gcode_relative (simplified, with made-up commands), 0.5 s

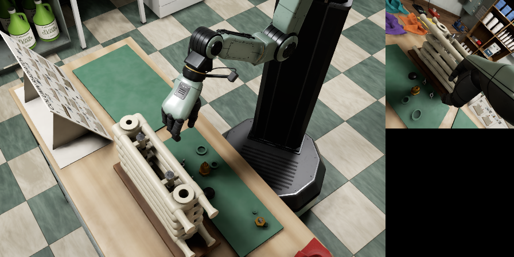R 572 -217 186, 2 -1 -100, 97 -24 2, 26, tips 20 25 148, 20 87 149, 8 53 89, -14 49 79. Base. Camera 1227 77 1126, -56 -23 -79, -38 93 0

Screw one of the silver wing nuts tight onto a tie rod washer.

G91 G1 X6.4 Y-3.6 Z-76.0 A0.6 B0.7 C5.1 S27.8
M100 (thumb) 0.0 -1.6 0.4
M100 (index) -0.3 1.8 0.5
M100 (ring) 0.0 0.0 1.2
